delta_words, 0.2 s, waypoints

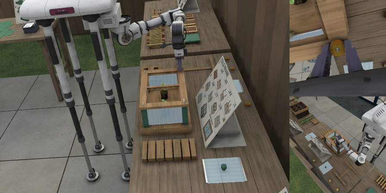R 101 868 1533, 1 100 -1, 3 1 100, 25. Base. Camera 1058, -6 56 82, 99 11 0

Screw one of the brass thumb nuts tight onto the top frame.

R left 1 up 1 cw 30 close 25 B500500500
